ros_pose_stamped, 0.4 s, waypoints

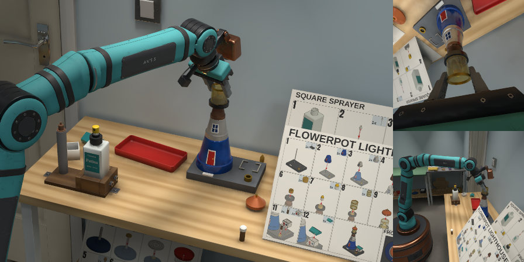R 889 -117 276, 54 -3 -84, 6 100 0, 47. Camera -545 -969 1069, 73 47 -49, 56 -82 5
pose: {position: {x: 0.8886, y: -0.1172, z: 0.2757}, orientation: {x: 0.030, y: 0.958, z: -0.008, w: 0.284}}
gripper: {position: 0.0468}

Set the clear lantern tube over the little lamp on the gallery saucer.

pose: {position: {x: 0.8888, y: -0.1174, z: 0.2747}, orientation: {x: 0.030, y: 0.958, z: -0.008, w: 0.284}}
gripper: {position: 0.0588}
